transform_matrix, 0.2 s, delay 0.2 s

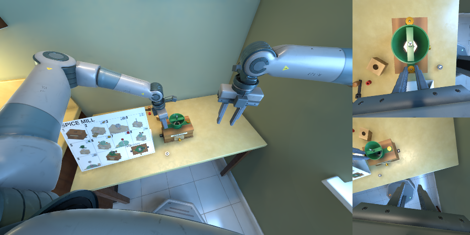R 488 -139 321, 0 0 -100, 0 -100 0, 44. L 575 164 117, 4 -9 -99, -86 -51 2, 23. Base. Camera 134 14 712, 65 11 -75, 17 -99 0
right matrix: 1.000 -0.002 0.005 0.488 -0.002 -1.000 0.002 -0.139 0.005 -0.002 -1.000 0.321; gripper: 0.044
left matrix: 0.504 -0.863 0.036 0.575 -0.858 -0.505 -0.094 0.164 0.099 0.016 -0.995 0.117; gripper: 0.023
base: 0.000 0.000 0.000

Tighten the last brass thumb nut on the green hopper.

right matrix: 1.000 -0.002 0.004 0.488 -0.002 -1.000 0.002 -0.140 0.004 -0.002 -1.000 0.321
left matrix: 0.579 -0.815 0.039 0.575 -0.810 -0.580 -0.086 0.164 0.093 0.018 -0.996 0.117; gripper: 0.000
